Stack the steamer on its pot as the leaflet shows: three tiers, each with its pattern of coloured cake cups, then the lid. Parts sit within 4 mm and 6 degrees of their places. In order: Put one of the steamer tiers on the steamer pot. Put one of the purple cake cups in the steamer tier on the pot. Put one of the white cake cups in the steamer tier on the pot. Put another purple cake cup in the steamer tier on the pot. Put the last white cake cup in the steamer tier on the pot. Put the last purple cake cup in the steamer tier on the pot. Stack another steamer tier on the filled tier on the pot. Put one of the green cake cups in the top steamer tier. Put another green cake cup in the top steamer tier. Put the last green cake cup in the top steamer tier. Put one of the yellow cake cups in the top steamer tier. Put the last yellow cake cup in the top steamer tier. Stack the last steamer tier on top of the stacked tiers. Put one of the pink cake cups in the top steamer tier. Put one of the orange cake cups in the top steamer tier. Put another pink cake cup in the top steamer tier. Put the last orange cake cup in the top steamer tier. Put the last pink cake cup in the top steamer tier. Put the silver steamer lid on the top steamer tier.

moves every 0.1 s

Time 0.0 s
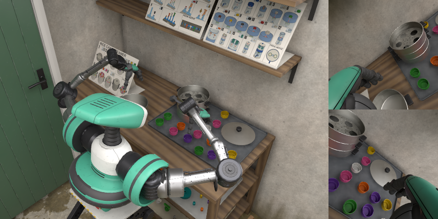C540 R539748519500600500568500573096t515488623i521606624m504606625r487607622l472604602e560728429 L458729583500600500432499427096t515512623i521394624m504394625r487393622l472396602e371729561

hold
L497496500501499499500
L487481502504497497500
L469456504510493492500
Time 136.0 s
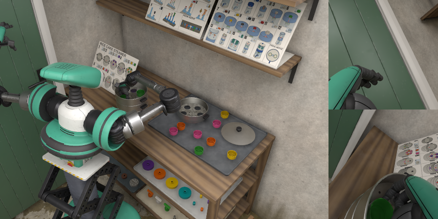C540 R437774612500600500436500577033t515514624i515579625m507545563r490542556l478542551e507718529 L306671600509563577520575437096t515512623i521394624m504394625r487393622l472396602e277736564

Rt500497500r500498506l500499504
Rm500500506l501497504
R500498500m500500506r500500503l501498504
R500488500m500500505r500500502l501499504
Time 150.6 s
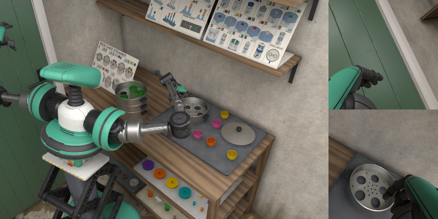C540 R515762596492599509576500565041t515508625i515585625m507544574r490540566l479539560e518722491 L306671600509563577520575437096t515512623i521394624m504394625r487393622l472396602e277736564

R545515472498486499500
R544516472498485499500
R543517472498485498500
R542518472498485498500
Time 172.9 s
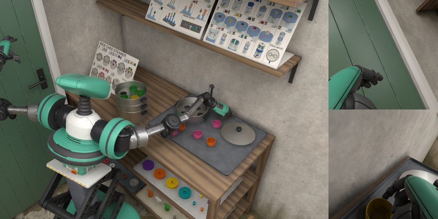C540 R596807616525590535591490460041t515509625i515585625m507544574r490540566l479539559e507766541 L306689600509563577520575437096t515512623i521394624m504394625r487393622l472396602e279756560

Rt500502500i500497500
Rt500505500i500495500
hold
Rt500504500i500495500
Rt500503500i500495500
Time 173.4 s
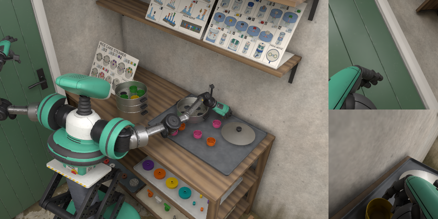C540 R596807616525590535591490460033t515513625i515579625m507544574r490540566l479539559e507766541 L306689600509563577520575437096t515512623i521394624m504394625r487393622l472396602e279756560

Rt500503500i500495500
Rt500504500i500495500
Rt500499500i500498500
Rt500505499i500495499
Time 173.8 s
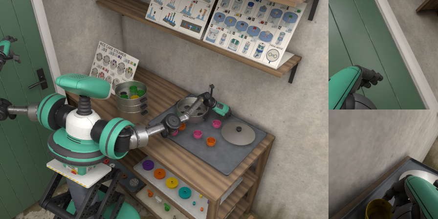C540 R596807616525590535591490460030t515514625i515575626m507544574r490540566l479539559e507766541 L306689600509563577520575437096t515512623i521394624m504394625r487393622l472396602e279756560

Rt501511498i501490498m500500497r500500497l500500498
Rt501515498i501487498
Rm500500497r500500497l501500497
Rt501515498i502485497m500500497r500500497
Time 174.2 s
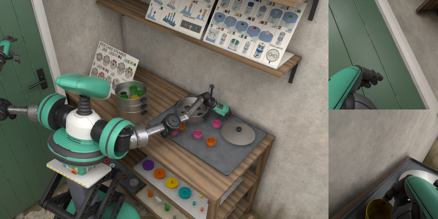C540 R596807616525590535591490460027t515517624i515574625m507544570r490540562l479539557e507766541 L306689600509563577520575437096t515512623i521394624m504394625r487393622l472396602e279756560

Rm500500497r500500497l501500498
Rm500500497r500500497l500500498
R500498500
R500488500i501486497m500500497r500501497l500500498
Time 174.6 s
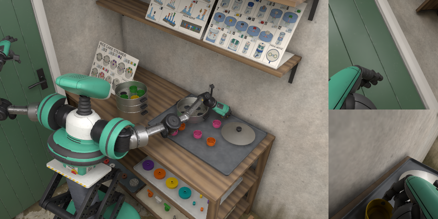C540 R596806616525590535591490460027t515517624i516573625m507544567r490540559l479539554e507766541 L306689600509563577520575437096t515512623i521394624m504394625r487393622l472396602e279756560

R498476500
R488466501500497499500m500500497l500501498
R477462501500493500500m500501498r499501498e518501469
R465465501500489500500e519502465
